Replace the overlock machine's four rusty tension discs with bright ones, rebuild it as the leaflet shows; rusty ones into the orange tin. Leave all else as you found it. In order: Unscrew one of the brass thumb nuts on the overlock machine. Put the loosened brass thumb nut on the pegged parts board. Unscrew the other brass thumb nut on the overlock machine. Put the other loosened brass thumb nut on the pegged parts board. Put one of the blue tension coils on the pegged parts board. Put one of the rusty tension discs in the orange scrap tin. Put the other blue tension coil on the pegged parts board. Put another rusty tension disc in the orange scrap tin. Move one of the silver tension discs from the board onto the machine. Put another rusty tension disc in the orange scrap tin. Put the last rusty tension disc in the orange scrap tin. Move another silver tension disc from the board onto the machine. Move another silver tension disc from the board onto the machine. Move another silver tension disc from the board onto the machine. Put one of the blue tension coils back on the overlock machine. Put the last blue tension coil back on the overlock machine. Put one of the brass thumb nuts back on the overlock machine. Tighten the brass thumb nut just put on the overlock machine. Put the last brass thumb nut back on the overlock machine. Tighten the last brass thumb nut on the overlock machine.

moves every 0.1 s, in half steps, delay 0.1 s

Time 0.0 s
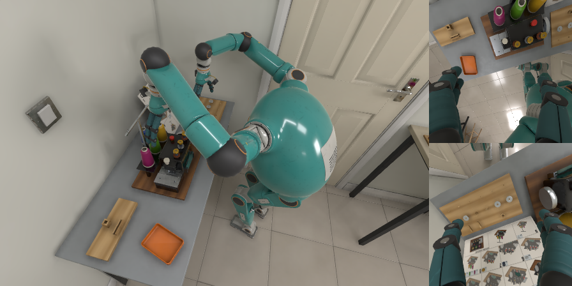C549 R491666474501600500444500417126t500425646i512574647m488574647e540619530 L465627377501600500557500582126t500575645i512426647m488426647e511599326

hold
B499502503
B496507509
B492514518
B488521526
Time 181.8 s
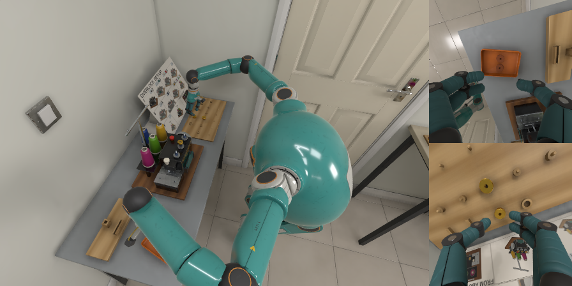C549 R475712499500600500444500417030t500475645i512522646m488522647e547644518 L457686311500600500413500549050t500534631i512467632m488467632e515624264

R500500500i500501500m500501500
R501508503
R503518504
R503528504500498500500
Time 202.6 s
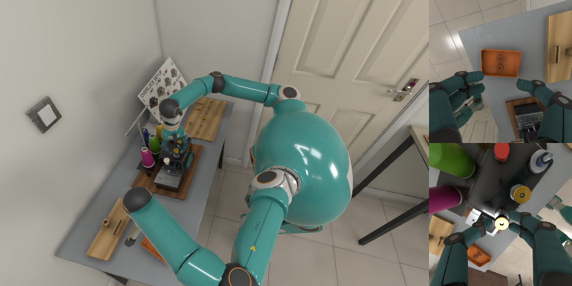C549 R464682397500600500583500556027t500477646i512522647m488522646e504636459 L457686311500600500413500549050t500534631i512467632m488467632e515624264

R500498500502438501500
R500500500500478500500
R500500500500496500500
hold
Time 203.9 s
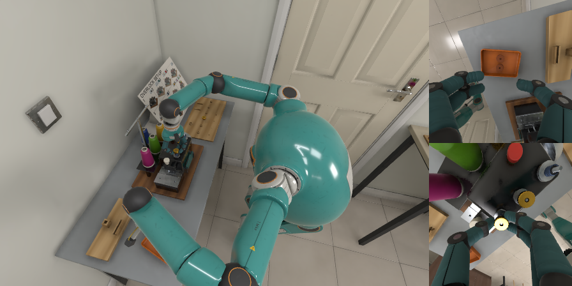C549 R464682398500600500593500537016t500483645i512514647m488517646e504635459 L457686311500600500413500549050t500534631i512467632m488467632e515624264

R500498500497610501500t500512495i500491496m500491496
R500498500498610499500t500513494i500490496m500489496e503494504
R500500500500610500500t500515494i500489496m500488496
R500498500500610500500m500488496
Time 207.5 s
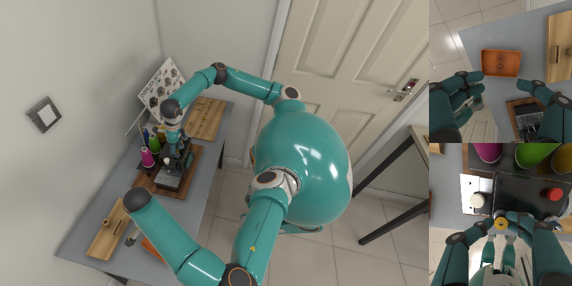C549 R465682397500600499484501599025t500478646i512519647m488521646e506625460 L457686311500600500413500549050t500534631i512467632m488467632e515624264

R502500501502390501500
R502500501501390498500
R502502501501392498500
R502500501500392500500e498504504
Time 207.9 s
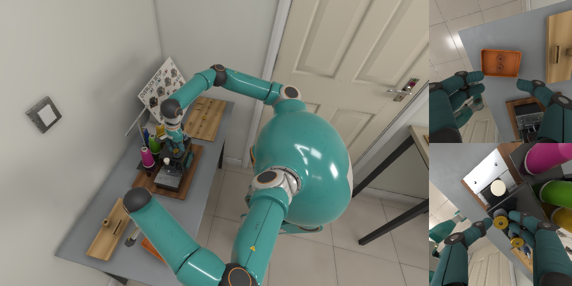C549 R465682397500600500417500556028t500477646i512522647m488522646e506628460 L457686311500600500413500549050t500534631i512467632m488467632e515624264

R502500501502390501500
R499500502502390501500
R499500502501390498500
R499500502501392498500
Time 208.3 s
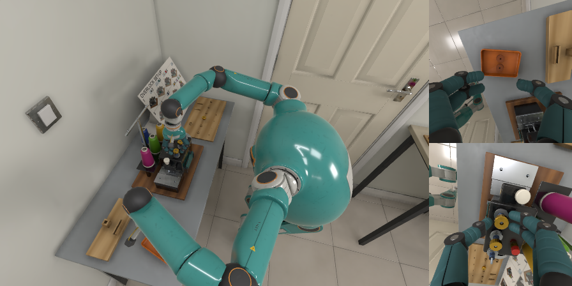C549 R465682398500600500403500476028t500477646i512522647m488522646e506629460 L457686311500600500413500549050t500534631i512467632m488467632e515624264

R499502502500392500500e499504502
R499500502500392500500
R499498502502392501500
R498500499502390501500
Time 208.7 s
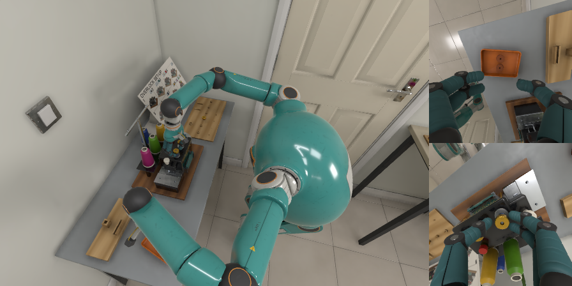C549 R465682398500600500442500419028t500477646i512522647m488522646e505630461 L457686311500600500413500549050t500534631i512467632m488467632e515624264

R498502499501390498500e499506497
R497500501501390498500
R497500501500392500500
R498502499500392500500
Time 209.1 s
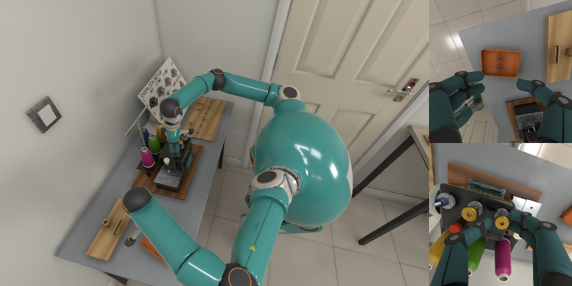C549 R464682398500600500531499405028t500477646i512522647m488522646e505633460 L457686311500600500413500549050t500534631i512467632m488467632e515624264

R498500499502392501500e499502497
R498500499502392501500
R499498497500390500500
R499500497501390498500
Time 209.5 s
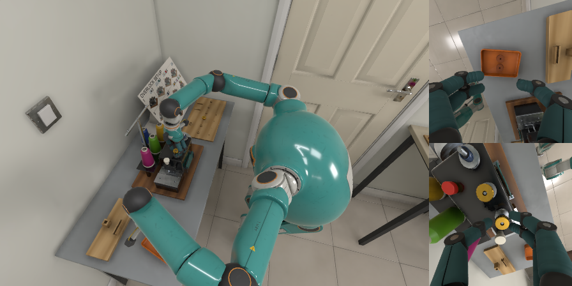C549 R464682398500600500586500448028t500477646i512522647m488522646e505634460 L457686311500600500413500549050t500534631i512467632m488467632e515624264

R499500497502390501500e499500497
R501500498502392501500
R501500498500392500500
R501500498501392498500
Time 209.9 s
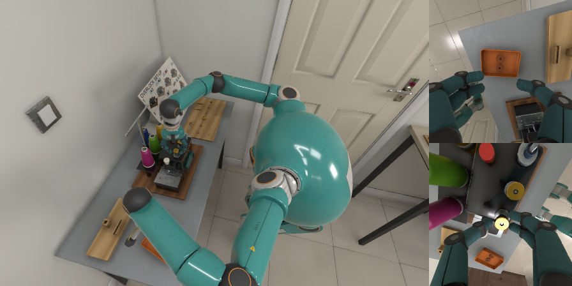C549 R464682397500600500593500538028t500477646i512522647m488522646e504635459 L457686311500600500413500549050t500534631i512467632m488467632e515624264

R501500498500400500500e500502500
R501500498500436500500
hold
R500500500500496500500
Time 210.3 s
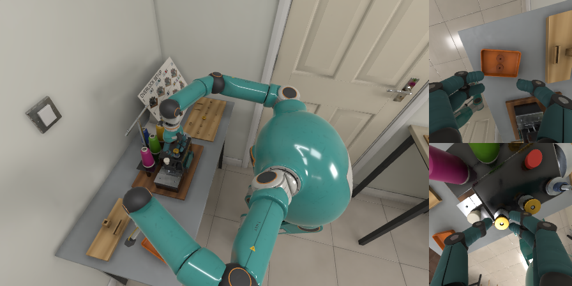C549 R464682397500600500564500577028t500477646i512522647m488522646e504636459 L457686311500600500413500549050t500534631i512467632m488467632e515624264

hold
hold
R500500500500502500500t500505500i500496500m500496500
R500500500500504500500t500506500i500495500
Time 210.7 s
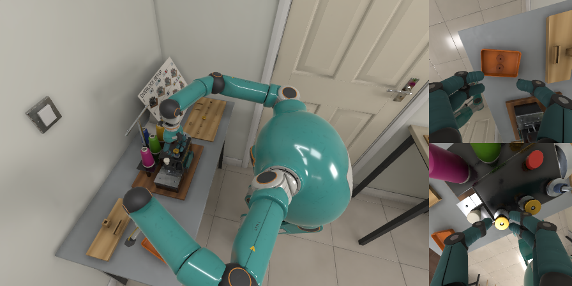C549 R464682397500600500564500577026t500478646i512521647m488521646e504636459 L457686311500600500413500549050t500534631i512467632m488467632e515624264

R500500500500508500500t500506500i500495500m500495500
R500500500500518500500t500506500i500495500m500495500
R499500502500554500500t500500499i500495500m500495500
R499500502500590500500t500507497i500496498m500496498e503492504
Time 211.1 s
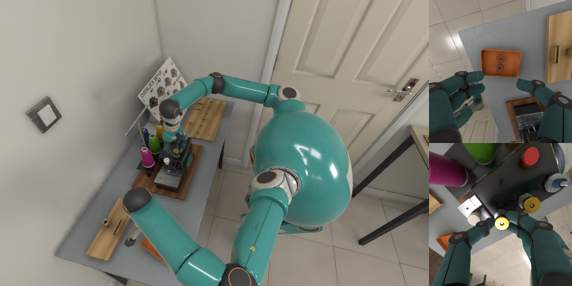C549 R464682397500600500573500568018t500483646i512517647m488518647e504636459 L457686311500600500413500549050t500534631i512467632m488467632e515624264

R499500502500606500500t500512495i500493497m500493497
R499500502500608500500t500514495i500493497m500492497
R499500502499610502500
R501498503499610502500t500513494i500491496m500490496e501492503
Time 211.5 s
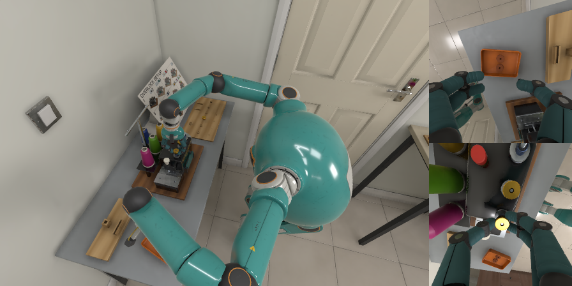C549 R464682398500600500599500486015t500484645i512516646m488517646e504635460 L457686311500600500413500549050t500534631i512467632m488467632e515624264

R502498501500610500500t500511495i500492497m500491497
R502500501498610499500t500513495i500491497m500490496e500492500
R500500500497610501500t500514494i500490497m500488496
R500498500499610502500t500513495i500491497m500490497
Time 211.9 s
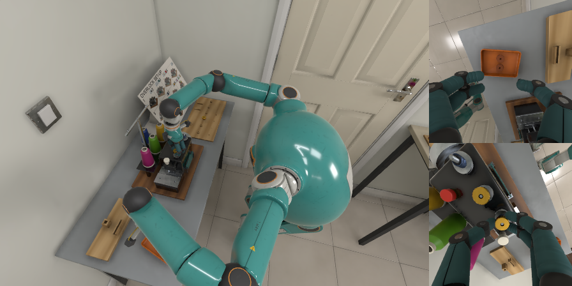C549 R464682398500600500556500417015t500485645i512516646m488517646e505633460 L457686311500600500413500549050t500534631i512467632m488467632e515624264

R500498500500610500500t500514494i500490496m500489496e502492501
R500498500500610500500t500515494i500489496m500488496
R500498500499610502500e502486501
R500498500499612502500
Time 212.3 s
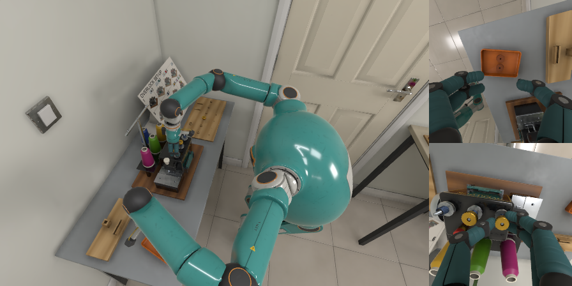C549 R465682398500600500477500403015t500484645i512516646m488517646e505632461 L457686311500600500413500549050t500534631i512467632m488467632e515624264

R500498500500612500500
R498498499500610500500
R498500499499610502500e501490498
R497500501499610502500
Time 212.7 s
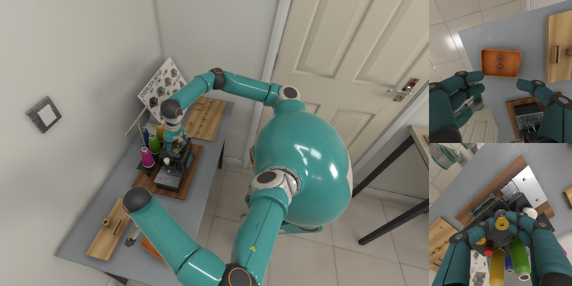C549 R465682397500600500413500451014t500484645i512515646m488517646e505630460 L457686311500600500413500549050t500534631i512467632m488467632e515624264

R497498501499612502500e504486502
R497498501500612500500
R497500501500610500500
R497500501499610502500e502488501
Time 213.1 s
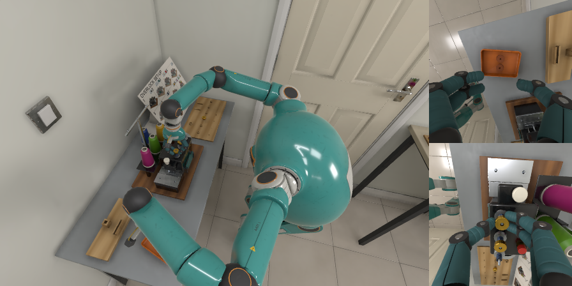C549 R465682397501600500403501522014t500484645i512515646m488517646e506629460 L457686311500600500413500549050t500534631i512467632m488467632e515624264

R496498503499610502500
R498498504500610500500e503484495
R498500504500612500500
R498500504500610500500
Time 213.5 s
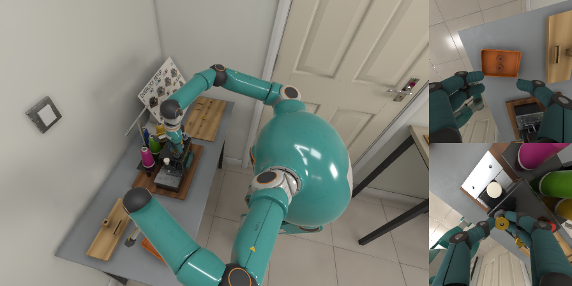C549 R465682397500600500460500592014t500484645i512515646m488517646e506626459 L457686311500600500413500549050t500534631i512467632m488467632e515624264

R498498504500610500500e503484495
R498498504500602500500
R498498504500564500500
R501498503500524500500
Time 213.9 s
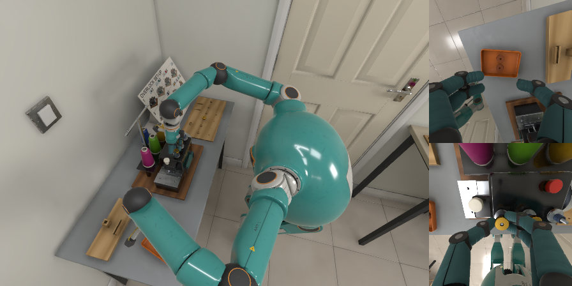C549 R464682397501600500527500596014t500484645i512515646m488517646e507623459 L457686311500600500413500549050t500534631i512467632m488467632e515624264

hold
hold
Rt500512495i500493497m500491496
R501500503502496501500t500504498i500498499m500497499
R501500503502486501500t500499500i500501500m500501500
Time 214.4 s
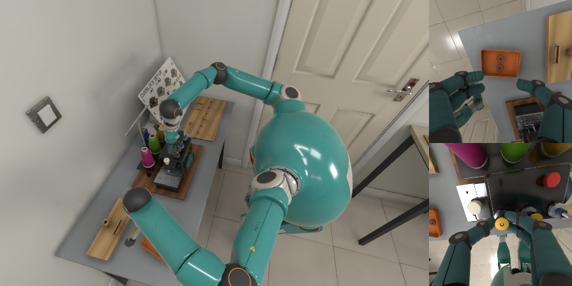C549 R464682397500600500528500596015t500483646i512515646m488517646e507623459 L457686311500600500413500549050t500534631i512467632m488467632e515624264

R502498501500470500500t500498500i500502500m500502500
R502500501500440500500t500498500i500503500m500504500
R502500501500414500500t500497500i500504500m500505500e497506501
R502500501501402498500t500496499i500504500
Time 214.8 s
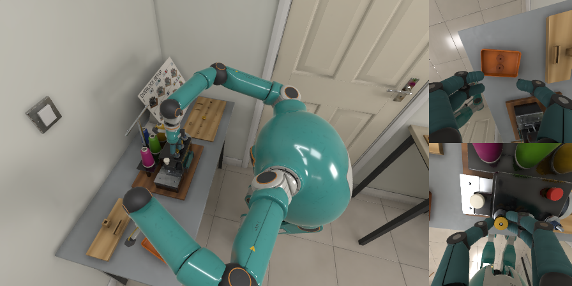C549 R465682397500600500486500599022t500480646i512519646m488520646e506624459 L457686311500600500413500549050t500534631i512467632m488467632e515624264

R502500501501398498500m500501500
R502502501500398500500t500498500
R502500501500398500500e498508504
R502500501502398501500
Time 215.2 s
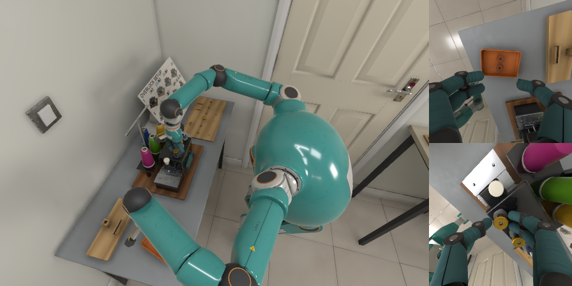C549 R465682397500600500421501562028t500477645i512521646m488522646e506627460 L457686311500600500413500549050t500534631i512467632m488467632e515624264

R502500501502398501500
R502500501501400498500i500501500
R499500502501398498500e498506499
R499502502500398500500
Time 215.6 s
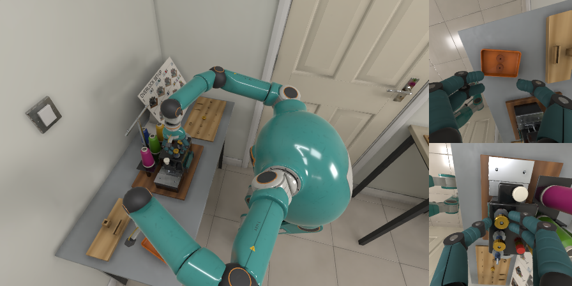C549 R465682398500600500400500499028t500477646i512522646m488522646e506629460 L457686311500600500413500549050t500534631i512467632m488467632e515624264

R499500502500398500500
R499500502500398500500e499506502
R497500501500398500500
R499500502502398501500
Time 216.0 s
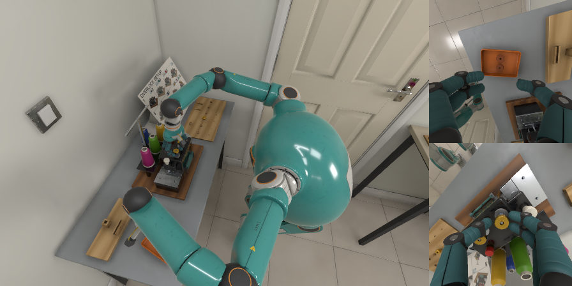C549 R465682398500600499436500423028t500477646i512522646m488522646e505631461 L457686311500600500413500549050t500534631i512467632m488467632e515624264

R500500500502398501500
R498500499501398498500e498502495
R498500499501406498500
R498500499500440500500
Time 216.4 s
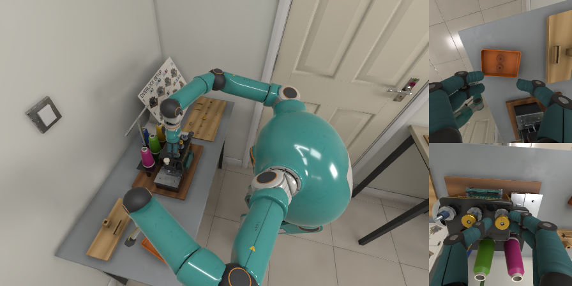C549 R465682398501600500505500400028t500477646i512522646m488522646e505632460 L457686311500600500413500549050t500534631i512467632m488467632e515624264

hold
hold
hold
Rt500505500i500496500m500495500
R502498501500502500500
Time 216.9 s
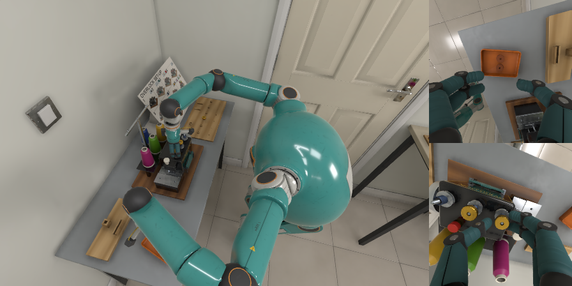C549 R465682398500600500515500401026t500478646i512521646m488521646e505633460 L457686311500600500413500549050t500534631i512467632m488467632e515624264

R502498501500508500500t500505500i500496500
R500500500500518500500t500505500i500496500m500495500
R501500498500550500500t500505500i500496500m500500499
R503500499500584500500t500501499i500501500m500499499
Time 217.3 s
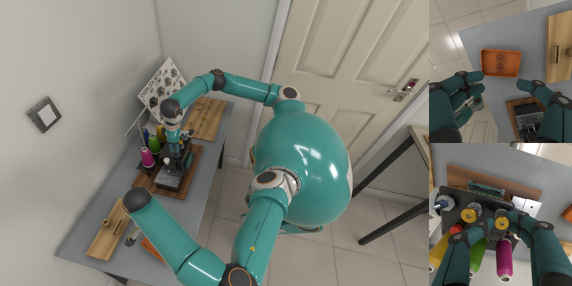C549 R465682398500600500495500400018t500483646i512517647m488518647e505633460 L457686311500600500413500549050t500534631i512467632m488467632e515624264

R503500499500600500500t500507497i500497499m500494498e504486502
R503500499500604500500t500513495i500492497m500489497
R501500498499604502500t500516493i500488496m500486496
R501500498499604502500
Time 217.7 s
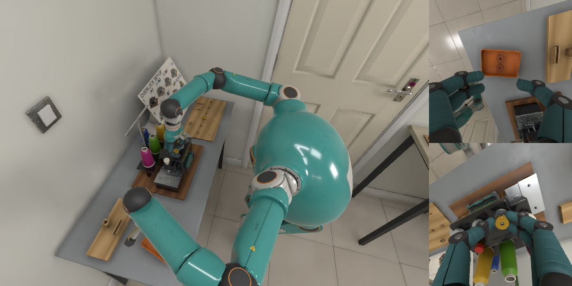C549 R465682398500600500434500425015t500484645i512517646m488517646e505631460 L457686311500600500413500549050t500534631i512467632m488467632e515624264

R501500498500604500500t500516493e503488499
R501500498498602499500i500489496
R499500497499604502500
R499500497500604500500
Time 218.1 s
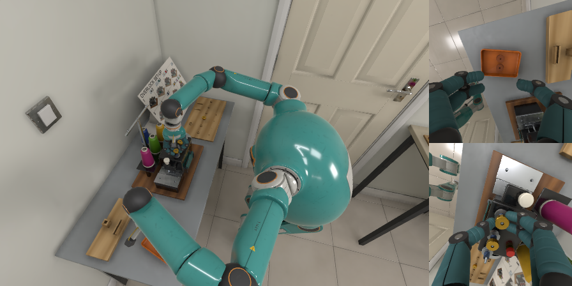C549 R465682397500600500400500503015t500484645i512516646m488516646e506629460 L457686311500600500413500549050t500534631i512467632m488467632e515624264

R498500499500604500500e502488496
R498500499499604502500
R498500499499604502500
R497500501498602499500e503488499 Le502500501
